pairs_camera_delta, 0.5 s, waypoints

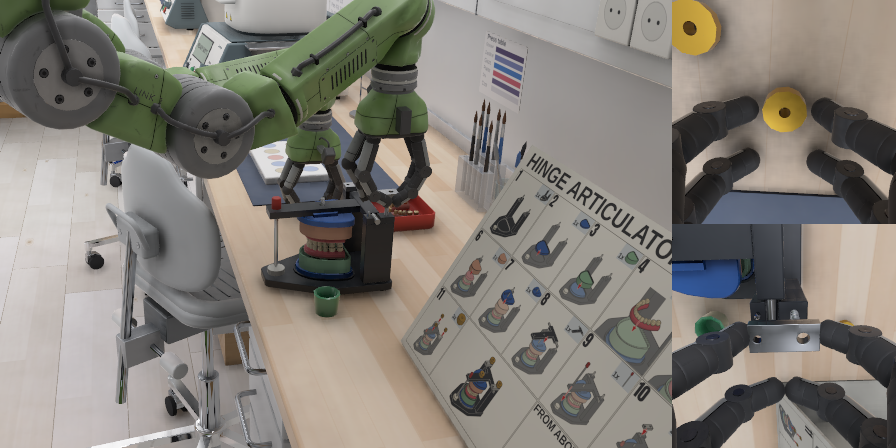R 70 -39 1048, -3 91 41, 96 -9 26, 36, tips 19 -26 146, 18 27 147, -18 8 141, -18 -8 141. L -43 -31 1368, -4 91 41, -95 9 -30, 31, tips 18 24 147, 18 -23 147, -18 -23 147, -18 23 147. Base. Camera 1396, 4 -91 -41

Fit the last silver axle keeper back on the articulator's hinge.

R: position x=-6 y=+3 z=+3 rotation rx=-0.1 ry=-0.2 rz=+0.5 grip=-15 thumb thumb_x=+0 thumb_y=+14 thumb_z=-4 index index_x=+0 index_y=-21 index_z=-7 middle middle_x=+0 middle_y=-1 middle_z=+0 ring ring_x=+0 ring_y=+0 ring_z=+0 | L: position x=+1 y=+1 z=+0 grip=+1 thumb thumb_x=+0 thumb_y=+0 thumb_z=-1 index index_x=+0 index_y=+0 index_z=+0 middle middle_x=+0 middle_y=+0 middle_z=+0 ring ring_x=+0 ring_y=+0 ring_z=+0 | base forward=+0 left=+0 turn_left=+0.0
